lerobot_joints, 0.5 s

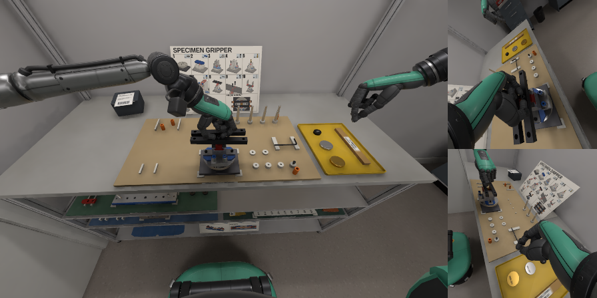R joints 126 79 -114 80 133 -79 -40, 475 -397 204, -24 24 -94, 71 70 0, 0, tips 9 47 123, 22 47 123, 6 44 68, -10 41 60, -22 40 54. L joints 105 39 -94 105 105 -54 -17, 464 -5 151, 0 2 -100, -19 98 2, 4, tips 18 -33 106, 18 -61 108, 6 -43 74, -10 -39 65, -22 -39 59. Torso joints 228. Base. Head -3 40. Camera 146 -4 457, 67 -4 -74, -5 -100 1
{"right_j1.pos": 126.2, "right_j2.pos": 78.9, "right_j3.pos": -113.8, "right_j4.pos": 80.4, "right_j5.pos": 133.2, "right_j6.pos": -79.4, "right_j7.pos": -39.6, "right_grip.pos": 0, "right_thumb_x.pos": 9.5, "right_thumb_y.pos": 47.4, "right_thumb_z.pos": 122.7, "right_index_x.pos": 21.7, "right_index_y.pos": 46.7, "right_index_z.pos": 122.7, "right_middle_x.pos": 6.2, "right_middle_y.pos": 44.0, "right_middle_z.pos": 67.6, "right_ring_x.pos": -10.0, "right_ring_y.pos": 41.4, "right_ring_z.pos": 60.1, "right_little_x.pos": -21.7, "right_little_y.pos": 40.5, "right_little_z.pos": 54.5, "left_j1.pos": 105.0, "left_j2.pos": 39.0, "left_j3.pos": -94.1, "left_j4.pos": 104.7, "left_j5.pos": 104.8, "left_j6.pos": -53.9, "left_j7.pos": -17.2, "left_grip.pos": 5, "left_thumb_x.pos": 17.6, "left_thumb_y.pos": -32.6, "left_thumb_z.pos": 106.4, "left_index_x.pos": 17.9, "left_index_y.pos": -60.9, "left_index_z.pos": 108.1, "left_middle_x.pos": 6.3, "left_middle_y.pos": -43.1, "left_middle_z.pos": 73.6, "left_ring_x.pos": -9.8, "left_ring_y.pos": -39.2, "left_ring_z.pos": 64.7, "left_little_x.pos": -21.6, "left_little_y.pos": -39.1, "left_little_z.pos": 59.0, "t1.pos": 228.4, "forward.pos": 0.0, "left.pos": 0.0, "turn_left.pos": 0.0, "pan.pos": -3.0, "tilt.pos": 39.9}

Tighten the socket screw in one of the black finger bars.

{"right_j1.pos": 126.0, "right_j2.pos": 78.9, "right_j3.pos": -113.9, "right_j4.pos": 80.4, "right_j5.pos": 133.3, "right_j6.pos": -79.2, "right_j7.pos": -39.8, "right_grip.pos": 0, "right_thumb_x.pos": 10.8, "right_thumb_y.pos": 45.4, "right_thumb_z.pos": 123.6, "right_index_x.pos": 22.2, "right_index_y.pos": 48.7, "right_index_z.pos": 123.9, "right_middle_x.pos": 6.2, "right_middle_y.pos": 43.9, "right_middle_z.pos": 67.1, "right_ring_x.pos": -10.1, "right_ring_y.pos": 41.3, "right_ring_z.pos": 60.1, "right_little_x.pos": -21.2, "right_little_y.pos": 40.4, "right_little_z.pos": 54.3, "left_j1.pos": 116.0, "left_j2.pos": 36.4, "left_j3.pos": -104.0, "left_j4.pos": 119.3, "left_j5.pos": 68.1, "left_j6.pos": -60.4, "left_j7.pos": 63.3, "left_grip.pos": 5, "left_thumb_x.pos": 17.6, "left_thumb_y.pos": -32.7, "left_thumb_z.pos": 106.4, "left_index_x.pos": 17.9, "left_index_y.pos": -60.3, "left_index_z.pos": 108.0, "left_middle_x.pos": 5.7, "left_middle_y.pos": -43.1, "left_middle_z.pos": 73.7, "left_ring_x.pos": -9.8, "left_ring_y.pos": -40.2, "left_ring_z.pos": 65.7, "left_little_x.pos": -21.3, "left_little_y.pos": -39.3, "left_little_z.pos": 59.1, "t1.pos": 229.3, "forward.pos": -0.2, "left.pos": 0.0, "turn_left.pos": 0.0, "pan.pos": -3.0, "tilt.pos": 39.8}
